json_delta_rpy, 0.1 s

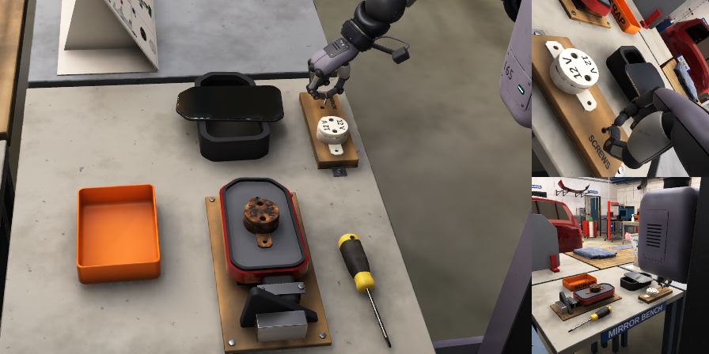R 284 -343 38, 5 1 -100, 98 21 6, 0, tips 15 29 91, 16 45 92, 5 38 53, -8 36 47. Base. Camera 665 871 969, -17 -73 -67, -98 18 6

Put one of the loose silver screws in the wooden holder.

{"arm": {"position": {"x": 0.7, "y": 0.7, "z": 0.5}}}
